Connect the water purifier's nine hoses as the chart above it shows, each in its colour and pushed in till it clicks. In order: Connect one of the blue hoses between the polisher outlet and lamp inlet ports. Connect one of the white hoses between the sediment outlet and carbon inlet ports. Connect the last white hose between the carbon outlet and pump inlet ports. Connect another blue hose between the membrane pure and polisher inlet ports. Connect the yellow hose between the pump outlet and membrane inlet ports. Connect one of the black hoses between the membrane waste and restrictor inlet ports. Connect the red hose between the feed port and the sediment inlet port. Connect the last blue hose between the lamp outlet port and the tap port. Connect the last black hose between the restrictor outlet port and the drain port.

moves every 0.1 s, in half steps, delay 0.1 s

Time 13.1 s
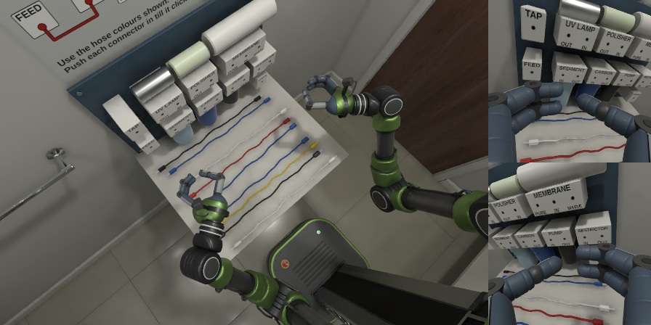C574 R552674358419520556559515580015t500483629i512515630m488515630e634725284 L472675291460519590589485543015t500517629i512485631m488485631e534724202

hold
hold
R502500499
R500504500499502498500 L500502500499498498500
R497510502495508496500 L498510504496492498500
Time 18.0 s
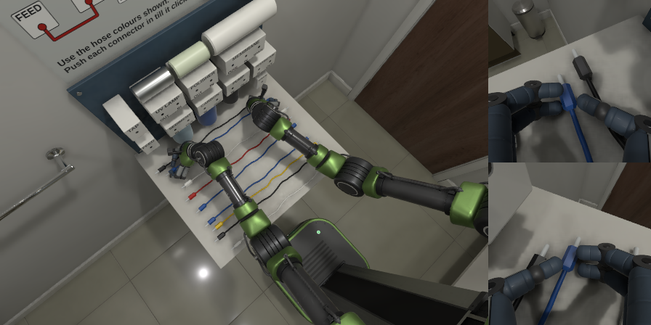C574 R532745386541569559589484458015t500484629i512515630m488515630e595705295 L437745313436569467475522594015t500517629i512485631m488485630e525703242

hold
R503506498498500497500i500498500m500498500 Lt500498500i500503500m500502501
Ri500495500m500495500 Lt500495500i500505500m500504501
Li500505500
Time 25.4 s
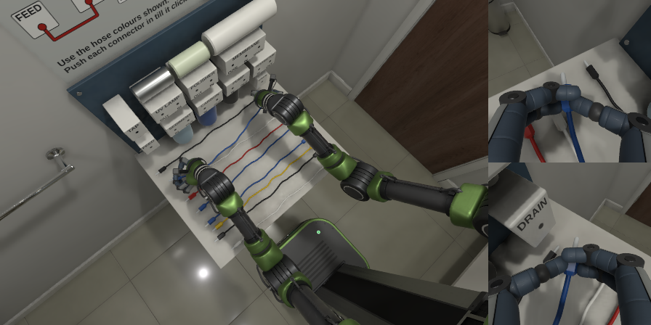C574 R530722382512574566599499483000t500490629i512500627m488514631e603711292 L447727300430571504496491600000t500508626i512503627m488486631e536720219

R476436472500464528500t500508496i500497498m500485491 L518440487532532499500t500488492i500507495
R472442468499462526500t500510494i500496497m500484489 L512442504527536498500t500487491i500508495m500518489
R467448464499462526500t500511493i500495496m500483488 L507440524524538497500
R462452460499462526500t500513492i500494496m500481487 L502442538521542497500t500487492
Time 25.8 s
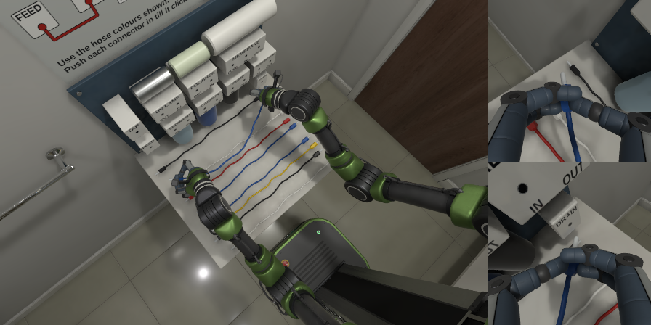C574 R525711377485574565599516505000t500491628i512499627m488514631e607714292 L450717299435569531516472595000t500508626i512504627m488485631e538723211

R459456455499460526500t500514492i500494496m500480486 L498440548519542496500t500489493i500506496m500517490
R456456454498460527500t500513493 L497440549517544494500t500490495i500505497m500516491
R454450455497462525500i500494496m500479485 L500436547517544494500
R451446457495462526500m500478484 L504434542519542493500t500490494
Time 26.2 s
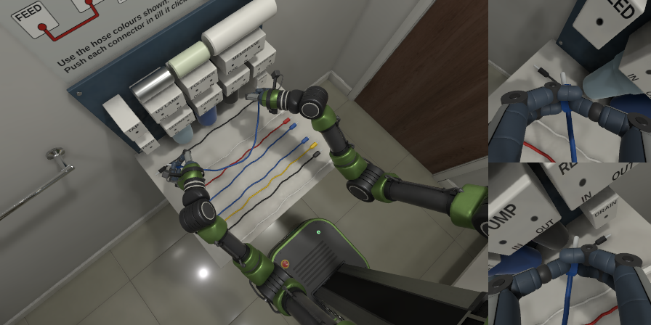C574 R516703369458570557591531529000t500492627i512498626m488515631e609715292 L450706308448565555539461583000t500508626i512504627m488486632e531720213

R448440456495462526500 L510432536521542492500
R446438458493462527500 L514430531520542490500t500491495i500504497m500515491
R444432457490462527500 L520426525522540489500t500495497i500502499m500512493
R442428453489462528500 L526424524521540488500t500496498i500501499m500511494
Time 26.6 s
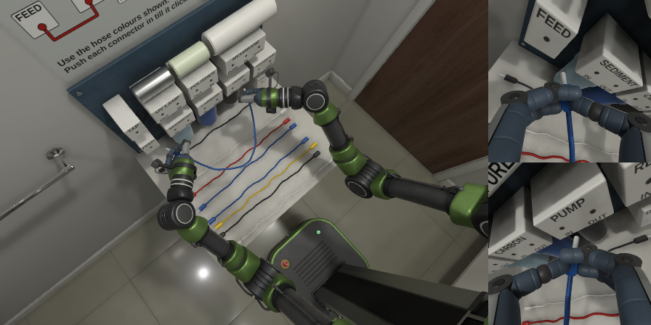C574 R506692361435563543575546547000t500492627i512498626m488514631e608713295 L452694315468559574557450565000t500508626i512503627m488486632e521715218

R440426447489464528500t500510495 L536424525521540485500
R438426439489466528500 L543422528521540485500t500494497i500503498m500512493
R434426432486466527500t500507498i500496498m500480486 L550422533520538483500t500495498i500502499m500511494
R433428428486468527500t500503501i500499500m500483488 L554422535519536484500
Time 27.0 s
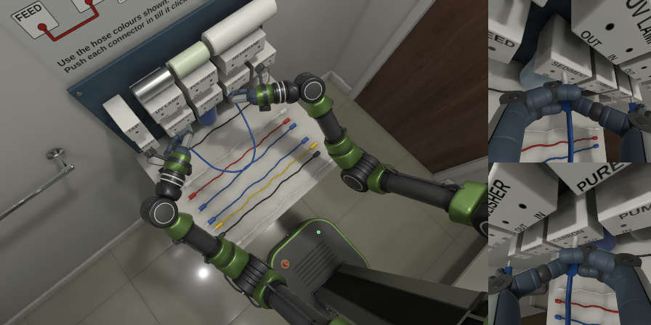C574 R494679351418553522555561557000t500492627i512498626m488514631e603708299 L459680321493551586565437543000t500508627i512503628m488486632e513708221

R436438440486472523500t500502501i500501500m500485489 L545432540517532485500
R441450461488478519500m500485490 L532444541513526487500
R451466485491484512500 L514462538509518492500
R466480502t500505498 L501478532504510495500
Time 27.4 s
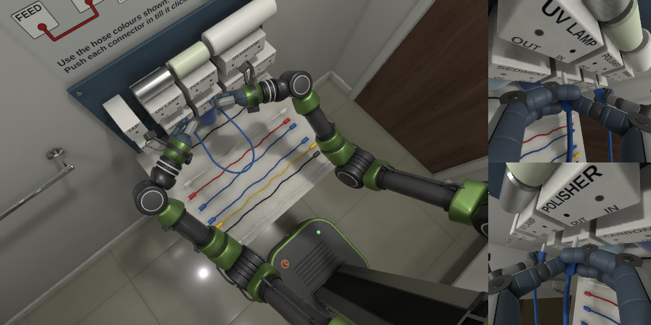C574 R482668341410543504536572559000t500490630i512499627m488514631e596702301 L466668328514542590565428524000t500509627i512503628m488486632e508701227

R484490508 L496490521
L498496508502500499500
R502498499501500502500
hold
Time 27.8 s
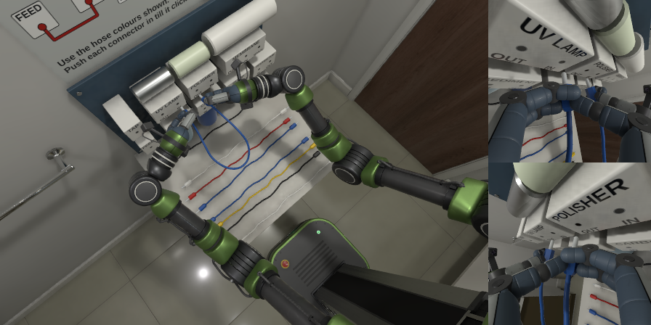C574 R478667342409541501534573559000t500490630i512500627m488514631e593698303 L466667332517541590565427521000t500509627i512503628m488486632e505697231

hold
hold
hold
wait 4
R500496507502502503500 L500496504501496502500
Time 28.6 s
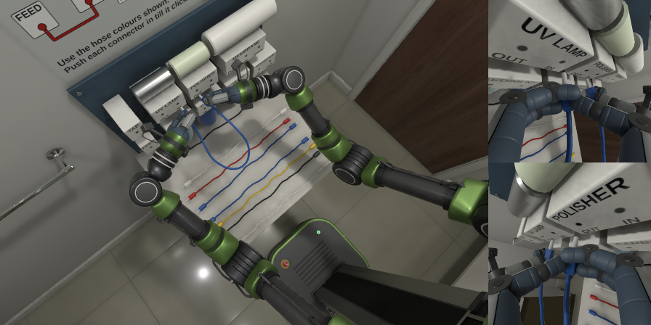C574 R478667342409541501533573560000t500490630i512500627m488514631e593698303 L465667332517540590565427521000t500509627i512503628m488486632e505697230

R498496513506506506500 L495496508502492503500
R495496515 L495496510
R495498510 L495498510
R495496508 L496498509
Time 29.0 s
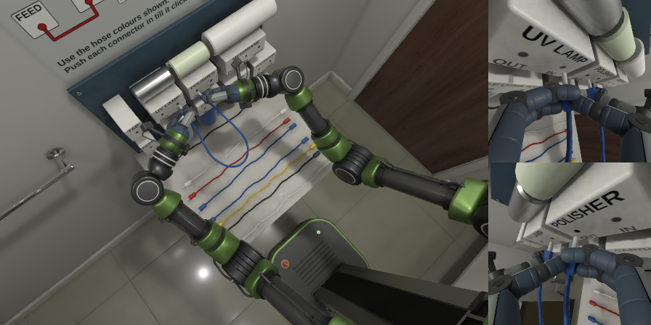C574 R477667344408538504533572561000t500490630i512500627m488514631e593698303 L464666333513540591565427522000t500509627i512503628m488486632e506698231

R497498507 L495498508
R497498507 L497498507
R497498507 L497498507
R497498507 L499498505
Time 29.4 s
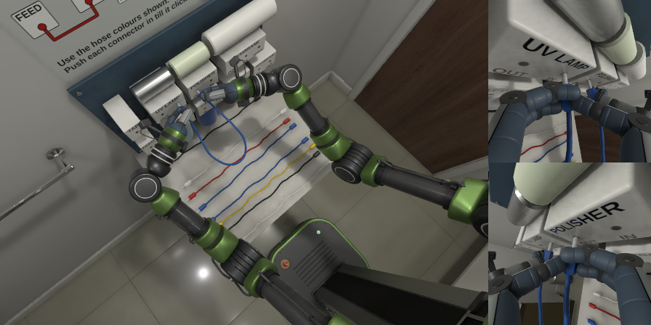C574 R476667346408538504533572561000t500490630i512500627m488514631e592697304 L463667335513539591565427522000t500509627i512503628m488486632e505696232

R499498505 L499498505
R499498503
R499498503t500506497i500498499m500485490 L499498503t500493496i500503498
Rt500508495i500497498m500484488 Lt500491494i500505497m500513493
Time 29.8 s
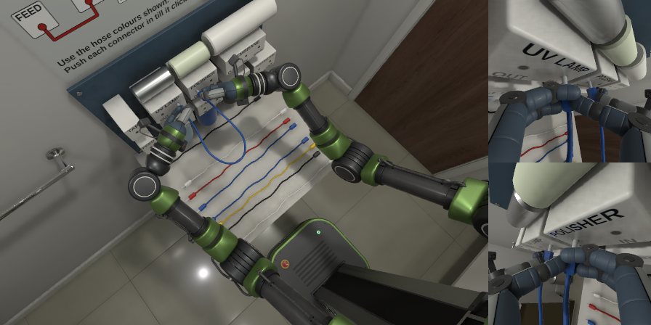C574 R475666346408538504533572561000t500490630i512500627m488514631e592696304 L463666335513539591565427522000t500509627i512503628m488486632e505695232

Rt500510494i500496497m500482487 Lt500490493i500506496m500514492
Rt500512493i500495496m500481486 Lt500489492i500507495m500516491
Rt500513492i500494496m500480486 Lt500487492i500508495m500517490
Rt500514491i500493495m500479484 Lt500486490i500508494m500519489
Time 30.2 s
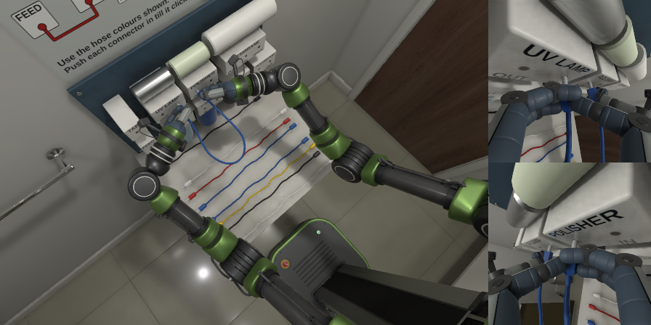C574 R475667346408538504533572561000t500491629i512498627m488514631e591696304 L462666335513540591565427522000t500508626i512504627m488486632e504695232

hold
R499498503504504502500t500514492i500494496m500478484 L500498504503498501500
R496498505505508504500 L498498508504496502500
R495498508505510504500 L495500510504494502500
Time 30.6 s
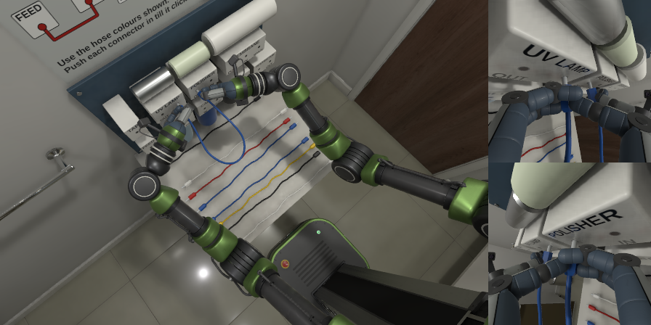C574 R475667347408538506533572561000t500491628i512497626m488514631e592696304 L462666336513539591565427522000t500508626i512505627m488485632e505695232

R493498511505512504500 L494500513502494503500
R491500512505512504500 L492500514502492503500
R491500512506512506500 L492500514504492502500
R491498512506512506500 L491500512505490504500
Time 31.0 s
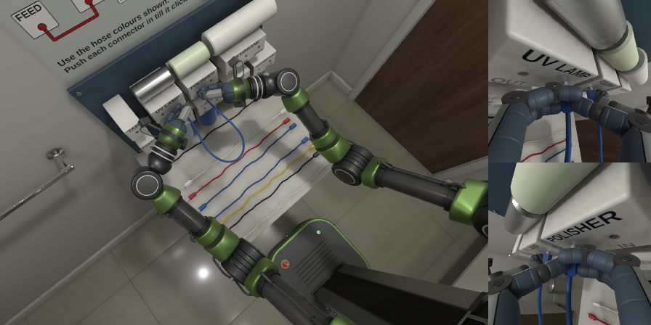C574 R474667348407536512536571560000t500491628i512497626m488514631e592698303 L462667337509538592565428524000t500508626i512505627m488485632e505696232

R490498515506512506500 L488500514505488504500
R490498518505512504500t500513493m500479484 L486500515505490504500
R488498519 L485500518505492504500
R488498519504506502500
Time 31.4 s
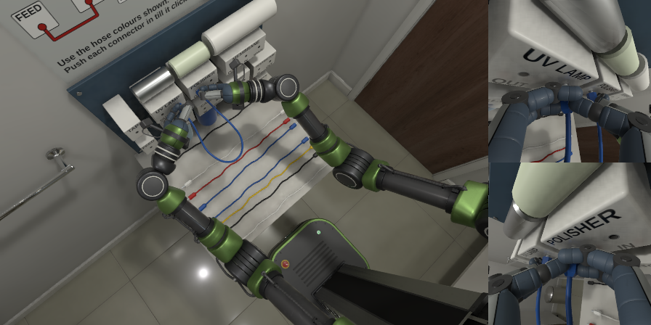C574 R474667348408533519538571560000t500491628i512497626m488514631e592699301 L461666338503536593565428525000t500508625i512505627m488485632e507697232

Rt500516488m500481491
hold
hold
hold
